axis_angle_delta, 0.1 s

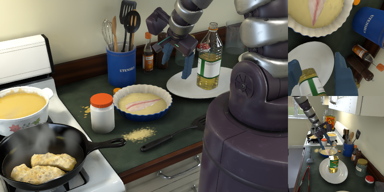R 610 -140 166, 55 -17 -82, 79 42 44, 79. Camera -403 570 746, 74 -44 -51, -51 -86 1

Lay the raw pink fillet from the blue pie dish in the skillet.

position: 0.0 2.9 -1.2; rotation: 0.99 0.03 -0.16 8.6; gripper: 7.7
